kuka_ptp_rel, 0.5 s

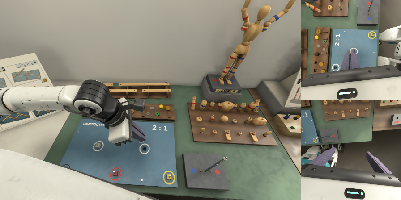R joints 101 85 -70 132 -67 112 -128, 280 -342 300, 0 0 -100, 0 -100 0, 128. L joints 55 55 -70 139 -115 77 13, 326 108 117, 15 -34 -93, -91 -40 0, 5. Torso joints 340. Base. Head 16 50. Camera 144 21 565, 62 18 -76, 28 -96 0

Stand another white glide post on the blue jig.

R: PTP_REL {A1 -0.02, A2 0.03, A3 0.00, A4 -0.01, A5 -0.02, A6 -0.01, A7 -0.05}
L: PTP_REL {A1 -4.43, A2 -2.44, A3 -3.74, A4 -1.42, A5 -7.95, A6 -2.05, A7 1.29}
L: GRIP(0.0)
